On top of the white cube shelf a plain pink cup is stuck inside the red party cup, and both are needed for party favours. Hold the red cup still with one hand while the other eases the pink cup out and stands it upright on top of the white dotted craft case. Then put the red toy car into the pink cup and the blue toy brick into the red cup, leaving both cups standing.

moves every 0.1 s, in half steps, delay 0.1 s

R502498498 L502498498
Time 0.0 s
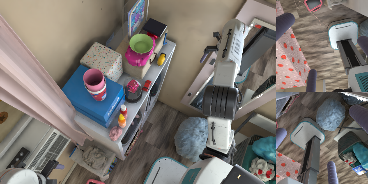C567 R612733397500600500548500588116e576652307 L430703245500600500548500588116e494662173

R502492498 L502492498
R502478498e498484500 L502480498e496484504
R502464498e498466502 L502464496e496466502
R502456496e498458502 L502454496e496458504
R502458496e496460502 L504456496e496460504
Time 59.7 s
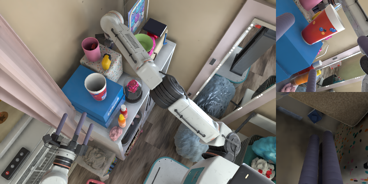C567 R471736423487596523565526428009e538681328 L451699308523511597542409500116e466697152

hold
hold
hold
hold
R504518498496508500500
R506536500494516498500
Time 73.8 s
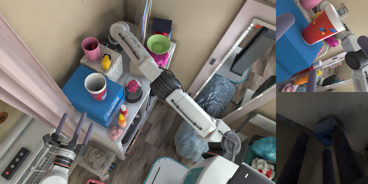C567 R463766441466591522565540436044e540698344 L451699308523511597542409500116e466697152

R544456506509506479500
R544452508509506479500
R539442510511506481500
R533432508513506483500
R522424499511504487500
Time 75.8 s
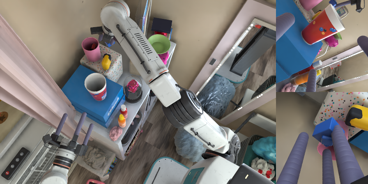C567 R471690396476592530567538436044e546658302 L451699308524510597542409500116e466697152

R488462391488498509500e540462460
R486466389489496511500e546464465
R482476387487496511500e546468467
R478486389487496511500e543472476
R472498401487496511500e535480484
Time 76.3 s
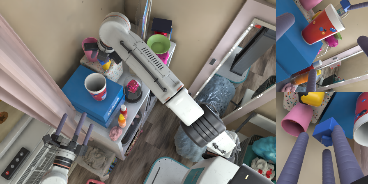C567 R467680365467592521564538434044e558647286 L451699308524510597542409500116e466697152

R473508417487496511500e530484494
R481510445490498509500e520490505
R490508470494498506500e510496507
R497504488e501500510
R502498498498500502500e494500508
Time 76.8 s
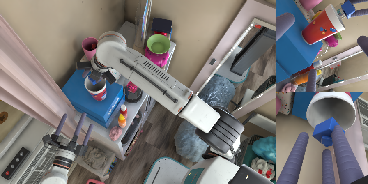C567 R460682345459590512563538432044e567642282 L451699308524510597542409500116e466697152

R504498500
hold
hold
hold
R504498504
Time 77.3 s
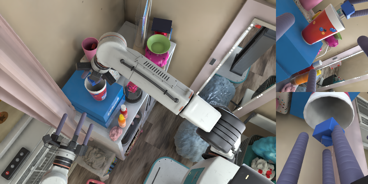C567 R460682344458590511563538432044e567642282 L451699308523510597542409500116e466697152

hold
hold
R504498502
hold
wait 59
R504516502
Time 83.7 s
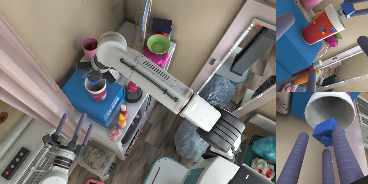C567 R460682345458590511563538432044e567642283 L451699308523510597542409500116e466697152

R504532504e496502508
R504532504e501500514
R504524504500500500500e501500514
R504518502
R504510502500500500510
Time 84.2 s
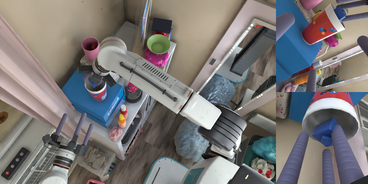C567 R460689345458590511563537432044e569641284 L451699308523510597542409500116e466697152

R504504500
R504500500
hold
hold
hold
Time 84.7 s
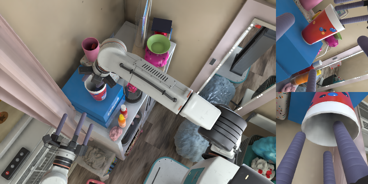C567 R460690345458590511563537432055e569641283 L451699308523510597542409500116e466697152

hold
hold
hold
R512476499
R520454497
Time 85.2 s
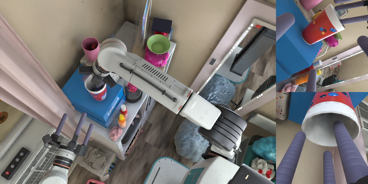C567 R460690345459590511563537432055e569641283 L451699308523510597542409500116e466697152

R528444494
R532448494500498502500
R522466497e519492517
Re516492533
Re514494539
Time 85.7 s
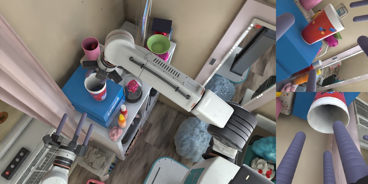C567 R465678344457590511563538433055e575639285 L451699307524510597542409500116e466697152

Re514498541
Re514498541
R506496500e514500541
Re512502541
Re508504544
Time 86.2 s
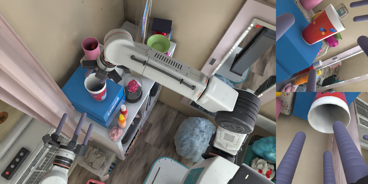C567 R465678344458590511563538432055e580637295 L451699308524510597542409500116e466697152

Re506504544
Re506506544
Re506508544
Re504508544
Re502510544
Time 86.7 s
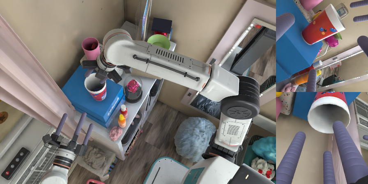C567 R465678344458590511563538432055e585638306 L451699308523511597542409500116e466697152

Re500512544
Re498514544
Re498516542
Re496518542
Re494518542
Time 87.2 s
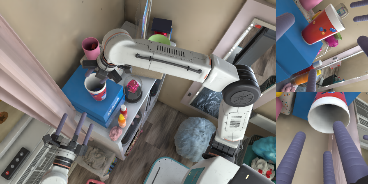C567 R465678344458590511563538432055e587640317 L451699308523511597542409500116e466697152

Re494518540
Re492520540
Re490522541
Re488524539
Re488524537
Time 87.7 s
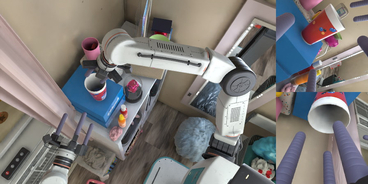C567 R465678344458590511563538432055e588645328 L451699308523511597542409500116e466697152

Re486524535
Re486526535
Re484526533
Re482526531
R502498498e482528531
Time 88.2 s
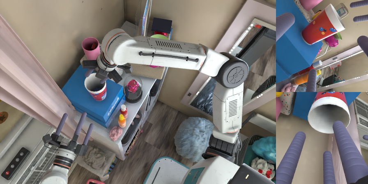C567 R465678344458590511563538432055e587651337 L451699308523511597542409500116e466697152

R516494497502498502540e498524530
R548482493504496508540e540514530
R580474492507492512540e576518540
R600482498509488514540e595530551
R603498510509488516533e601542552
